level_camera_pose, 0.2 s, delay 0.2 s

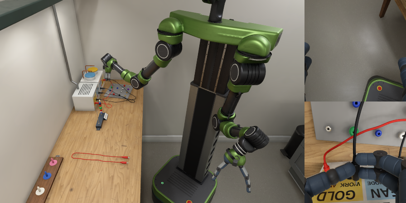R -358 869 1542, -10 100 0, 2 0 -100, 1, tips 0 -9 125, 12 9 129, -12 10 130. L 375 808 526, -11 85 -52, -88 16 44, 126, tips 0 75 145, 12 -74 147, -12 -74 147. Base. Camera 961, 2 58 82, 100 -3 0
R410717636490600500502500400001t500500500i500500500m500500500 L594702381489585448412516544126t500500500i500500500m500500500 B500500500

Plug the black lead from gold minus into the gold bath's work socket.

R408728639495600494509495401000t500519485i500484490m500479486
